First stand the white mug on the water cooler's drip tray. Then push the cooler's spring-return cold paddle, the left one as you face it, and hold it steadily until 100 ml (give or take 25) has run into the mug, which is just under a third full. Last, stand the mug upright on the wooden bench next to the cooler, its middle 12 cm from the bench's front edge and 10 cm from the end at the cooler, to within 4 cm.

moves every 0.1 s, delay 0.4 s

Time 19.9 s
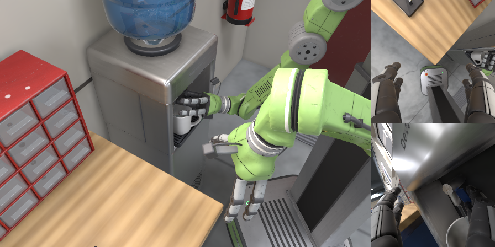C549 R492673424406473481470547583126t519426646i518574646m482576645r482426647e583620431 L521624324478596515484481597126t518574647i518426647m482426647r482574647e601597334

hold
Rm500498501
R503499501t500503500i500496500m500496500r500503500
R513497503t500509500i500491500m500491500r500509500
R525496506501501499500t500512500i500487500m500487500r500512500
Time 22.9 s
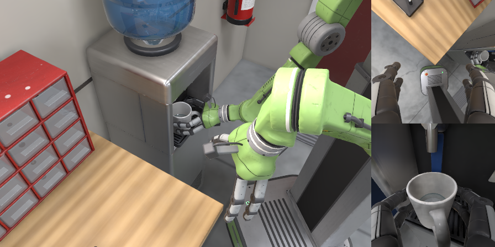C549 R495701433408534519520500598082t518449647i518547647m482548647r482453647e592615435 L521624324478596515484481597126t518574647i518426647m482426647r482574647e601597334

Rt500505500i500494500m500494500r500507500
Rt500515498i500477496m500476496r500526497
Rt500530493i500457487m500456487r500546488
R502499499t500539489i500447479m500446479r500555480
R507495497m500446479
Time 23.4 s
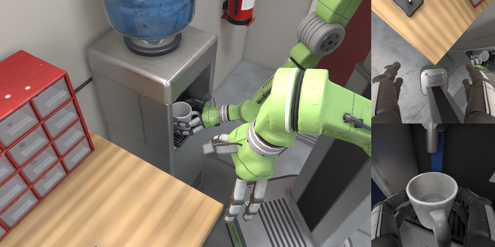C549 R495701432408534519520500598071t518456647i518543647m482544647r482453646e592615435 L521624324478596515484481597126t518574647i518426647m482426647r482574647e601597334

R514492494t500536490r500553481
R525490488i500447479r500552481
R535490483500499501500
R538488477
R534484473500498501500t500534491i500448480m500447480r500551482e486492530
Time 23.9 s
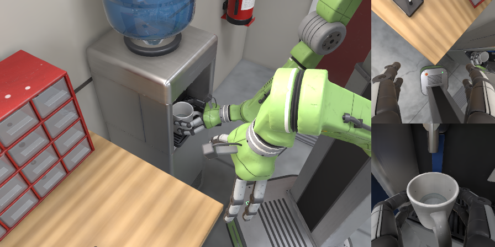C549 R496700432408535519520499598067t518459646i518542646m482543646r482457646e593615436 L521624324478596515484481597126t518574647i518426647m482426647r482574647e601597334

R518477468500497500500e487492522
R500469464500495499500e494492511
R487463460500494500500
R484461460500494500500
R483463460500494500500
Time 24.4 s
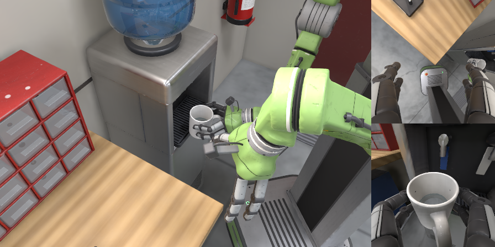C549 R513694421408534517518500598067t518459646i518542646m482543646r482457646e593610448 L521624324478596515484481597126t518574647i518426647m482426647r482574647e601597334

R483465459499493500500
R483469457499493500500
R484474454500493500500
R485481450500493500500
R486487448500493500500
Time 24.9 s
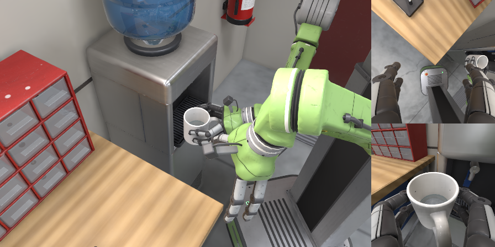C549 R506676400407535508508499600067t518459646i518542646m482543646r482457646e592606450 L521624323478596515484481597126t518574647i518426647m482426647r482574647e602597334

R486491446500494500500
R487494447500494500500
R487495447499493499500
R488496448499493499500
R487495448500493499500
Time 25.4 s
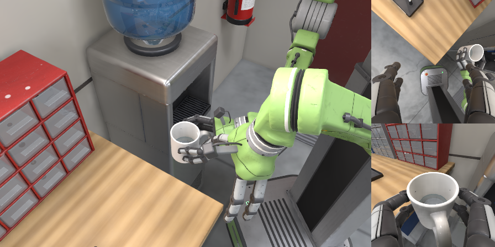C549 R498666374407535496496499600067t518459646i518542646m482543646r482457646e587606439 L521624324478596515484481597126t518574647i518426647m482426647r482574647e602597334

R488497449500494499500
R488503457499495499500
R489511468
R492515482500498499500
R496513492
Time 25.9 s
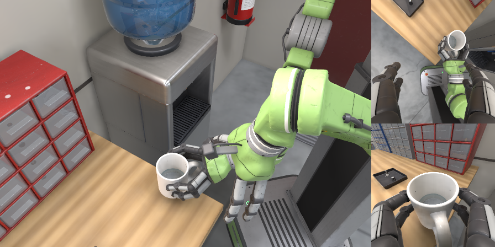C549 R491664346408536486485499599067t518459646i518542646m482543646r482457646e578608420 L521624323478596515484481597126t518574647i518426647m482426647r482574647e602597334

R500509500
hold
hold
hold
hold
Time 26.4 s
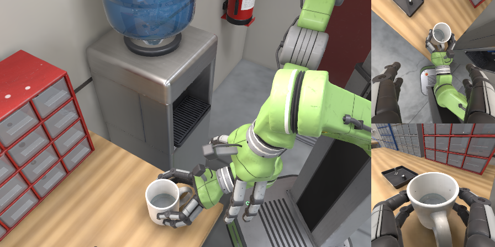C549 R486670333408536483482500598067t518459646i518542646m482543646r482457646e571607405 L521625323478596515484481597126t518574647i518426647m482426647r482574647e602597334

hold
Rt500521496i500466492m500465492r500533493
R501499501t500504500i500494500m500494500r500506500
Rt500499500i500501500m500501500r500499500
R501499501t500499500i500501500m500501500r500499500
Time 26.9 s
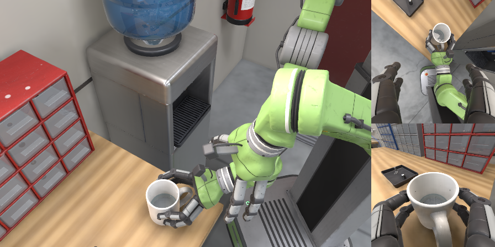C549 R486670333409537483481500598067t518459646i518542646m482543646r482457646e571607404 L521624323478596515484481597126t518574647i518426647m482426647r482574647e602597334

Rt500499500i500501500m500501500r500499500
Rt500498500i500501500m500501500r500498500
Rt500493500i500506500m500506500r500494500
Rt500493500i500507500m500507500r500494500
Rt500496500i500505500m500504500r500497500
